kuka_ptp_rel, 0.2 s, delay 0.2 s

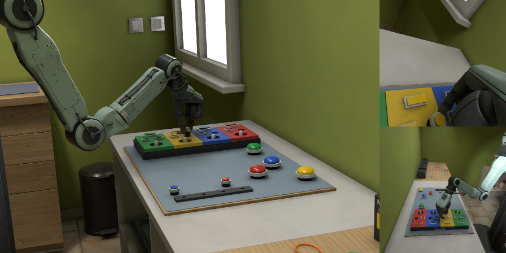R joints -36 17 108 16 -91 -23, 488 388 83, 0 0 -100, 44 90 0, 11, tips 21 35 148, 21 78 150, 8 54 75, -13 52 68. Torso joints 611. Base. Camera 678 -1611 572, -9 97 -24, 100 8 -5

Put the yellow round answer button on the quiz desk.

PTP_REL {A1 0.04, A2 -0.23, A3 -0.31, A4 0.03, A5 0.51, A6 -0.17}
GRIP(0.0)
